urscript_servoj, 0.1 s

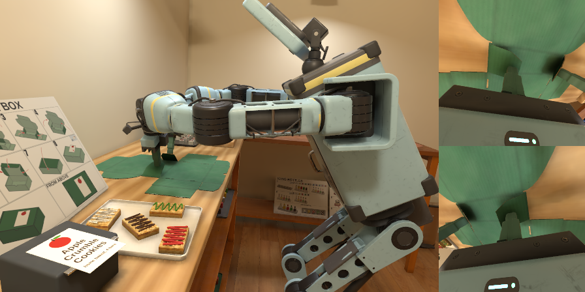R joints 121 20 -97 65 -74 72 -138, 635 -79 42, 0 30 -95, 0 -95 -30, 0. L joints 113 19 -82 65 94 -79 44, 632 69 42, -1 -31 -95, -1 -95 31, 0. Torso joints 362. Base. Camera 287 994 326, 13 -97 -22, -99 -15 5
servoj([2.1043, 0.3462, -1.6855, 1.1312, -1.2906, 1.2545, -2.4053]) # right
rq_move(255) # right
servoj([1.9724, 0.3260, -1.4344, 1.1259, 1.6468, -1.3860, 0.7597]) # left
rq_move(255) # left
set_torso([0.362])
set_base([0.000, 0.000, 0.0000])

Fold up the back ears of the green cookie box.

servoj([2.1933, 0.3352, -1.6799, 1.1423, -1.2912, 1.3695, -2.3590]) # right
servoj([2.0612, 0.3173, -1.4307, 1.1382, 1.6538, -1.5006, 0.8053]) # left
rq_move(254) # left
